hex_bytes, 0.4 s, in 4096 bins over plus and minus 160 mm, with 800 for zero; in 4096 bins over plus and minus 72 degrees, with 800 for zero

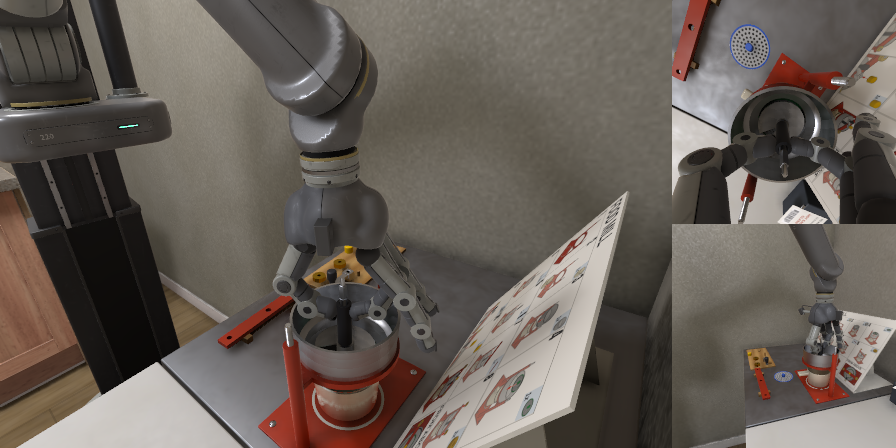R -2 282 355, 4 100 0, 98 -4 -18, 12, tips 0 -20 157, 30 102 174, 0 15 159, -30 96 176. Base. Camera 426, -2 41 91, 100 5 0

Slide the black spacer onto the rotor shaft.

802802807800800800E638007778318007B983E8008B1856800800800800800800
